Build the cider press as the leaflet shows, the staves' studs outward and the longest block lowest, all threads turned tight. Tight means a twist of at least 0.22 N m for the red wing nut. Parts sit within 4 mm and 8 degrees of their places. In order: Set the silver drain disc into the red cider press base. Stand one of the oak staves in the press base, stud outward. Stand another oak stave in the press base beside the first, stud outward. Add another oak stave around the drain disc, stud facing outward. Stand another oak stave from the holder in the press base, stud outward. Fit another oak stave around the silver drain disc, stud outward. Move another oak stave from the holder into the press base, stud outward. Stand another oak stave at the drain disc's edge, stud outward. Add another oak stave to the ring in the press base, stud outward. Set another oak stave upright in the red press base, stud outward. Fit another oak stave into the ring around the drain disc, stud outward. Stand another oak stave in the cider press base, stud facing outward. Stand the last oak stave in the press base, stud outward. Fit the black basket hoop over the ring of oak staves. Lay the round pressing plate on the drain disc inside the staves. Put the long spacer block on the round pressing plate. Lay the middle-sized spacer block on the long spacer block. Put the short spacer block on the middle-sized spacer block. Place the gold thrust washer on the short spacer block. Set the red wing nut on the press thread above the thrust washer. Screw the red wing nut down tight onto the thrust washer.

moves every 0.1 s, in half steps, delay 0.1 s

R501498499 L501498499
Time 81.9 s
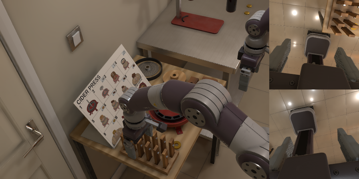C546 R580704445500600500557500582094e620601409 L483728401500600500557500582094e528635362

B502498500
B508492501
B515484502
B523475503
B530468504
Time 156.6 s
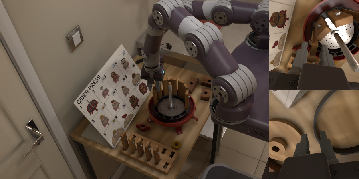C546 R498794561500600500443500582026e539685535 L497760499500600500597500476028e516642470

L500454467500434500500
L498480433500414500500
L497502409499404499500
L495510401499400499500
L496512399500396500500
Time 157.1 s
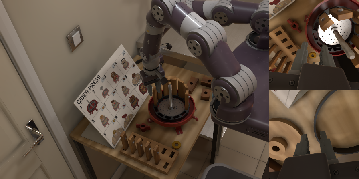C546 R499794561500600499443500582026e539685535 L496756481500600500585500552028e513634461

L499516400500396500500
L499518400500398500500
L496520402500400500500
L498522401500398500500
L498522401500396500500e454516447
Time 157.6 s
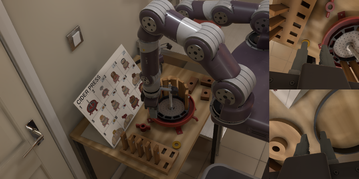C546 R498794561500600500443500582026e539685535 L495761455500600500506500600028e504635448

L496522402500398500500e454518442
L499524402500402500500e453522435
L500522412500410500500e461524435
L498518425500422500500e471520440
L501514442500440500500e480516453
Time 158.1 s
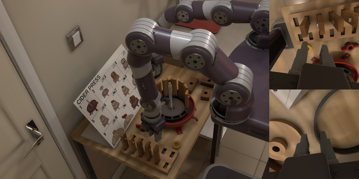C546 R498794561500600500443500582026e539686535 L494766433500600501432500573028e495638434

L501508460499458501500e487512468
L501504477499476501500e493506484
L500502492499490501500e497504494
hold
hold
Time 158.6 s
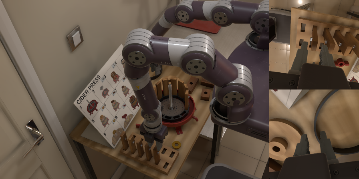C546 R498794561500600500443500582026e539686535 L494768425500600500414500551028e492641425

hold
hold
hold
L503498500
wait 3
L501516501
L503532503
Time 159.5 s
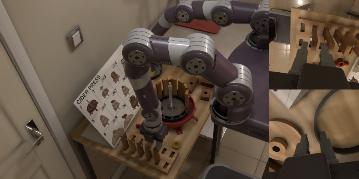C546 R498794561500600500443500582026e539685535 L494769425499600500414500552028e491643426

L501536501
L500532500
L503522500500500500500
L504510499500500500472
hold
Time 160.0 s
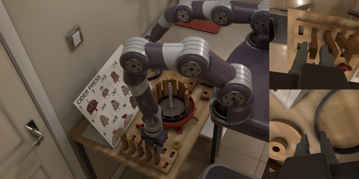C546 R498794561500600500443500582026e539685535 L494777426500600500414500552028e488650426

hold
hold
L500496500
L500478500
L503458500
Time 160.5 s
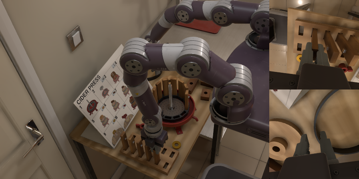C546 R498794561500600500443500582026e539685535 L494777426500600500414500552011e488650426

L505440506500508500500
L506432519500520500500
L510442543500550500500
L515458568499580499500
L514466583499596499500
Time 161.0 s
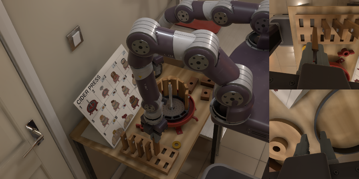C546 R499794561500600500443500582026e539686535 L495761434499600499438500578011e498634434

L513470587501600499500
L507480589501602499500
L505488588500604500500
L504494586500604500500
L503500588500602500500
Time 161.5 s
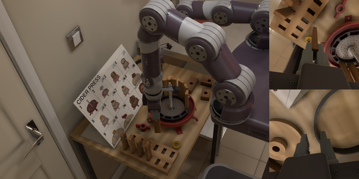C546 R499794561500600500443500582026e539685535 L497756458500600499527501596011e507630450

L503502588501602499500
L503500588501600499500
L503502579503592500500
L502506569501580501500
L501508554501560501500
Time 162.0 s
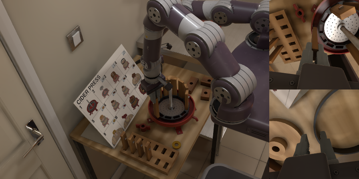C546 R499794561500600500443500582026e539685535 L497757480500600499591500541011e513634462

L501508542501540501500
L502506537501520499500
L502506531
L501502518
L501500504501500501500
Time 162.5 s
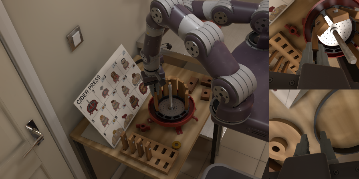C546 R498794561500600500443500582026e539685535 L497759490501600500597500524011e514638467

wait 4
L500498497
hold
hold
hold
L500500497
L499504496
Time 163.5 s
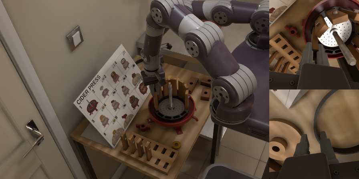C546 R498794561500600500443500582026e539685535 L497759489500600500597500524011e514638466

L499508496
L500508497
L500508497
L501508499
L501510499
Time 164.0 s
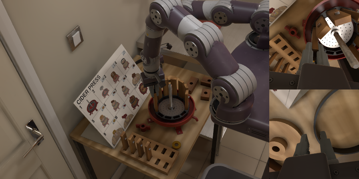C546 R498794561500600500443500582026e539685535 L496762489500600500597500524011e513640467

L501510499
L503508497
L503508497
L500508497
L500508497
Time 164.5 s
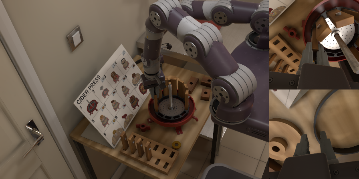C546 R498794561500600500443500582026e539685535 L497765489500600500597500524011e513643468

L501506499
L501502499
hold
hold
L501498499500500500517
hold
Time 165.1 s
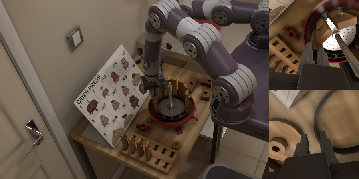C546 R499794561500600500443500582026e539685535 L496766489500600500597500524011e513644468

hold
hold
L500488497
L500470497
L502454496500486500500
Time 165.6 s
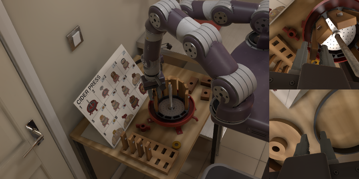C546 R498794561500600500443500582026e539685535 L496764489500600500597500524028e513641467

L503444492500464500500
L497456473500440500500
L491484440500420500500
L485508416500408500500
L482518407500404500500
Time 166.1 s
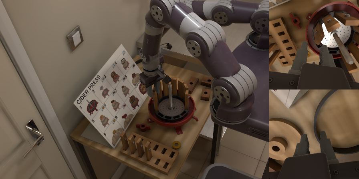C546 R499794561500600499443500582026e539685535 L495756481500600500573500568028e512633460

L483520406500402500500
L485522405499402499500
L483522406500402500500
L483522406500402500500
L485522407500402500500
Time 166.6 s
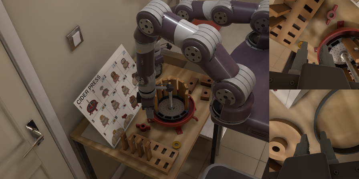C546 R498794561500600500443500582026e539685535 L490762456500600500490500599028e500636446

L485522410500406500500
L486520417500416500500
L491518429500428500500
L496514446499444501500
L498510463500462503500
